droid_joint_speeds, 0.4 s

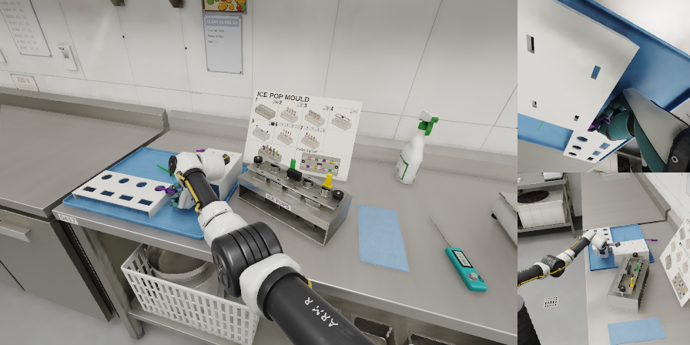R joints 69 -4 32 21 -65 150, 792 -114 947, 82 52 -24, -24 -6 -97, 0, tips 15 37 125, 16 56 126, 6 44 74, -10 40 65, -21 39 59. Torso joints 326. Base. Head -28 31. Camera 98 -45 1447, 73 -40 -55, -47 -88 2

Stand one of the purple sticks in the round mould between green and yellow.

[-0.07, 0.00, 0.14, -0.01, -0.07, 0.02, 1.00, 0.000, 0.010, -0.005, 0.001, -0.012, -0.003, 0.000, 0.000, -0.010, 0.000, 0.000, -0.007, 0.002, 0.000, -0.009, 0.000, 0.000, 0.000, 0.000, 0.00, 0.00]
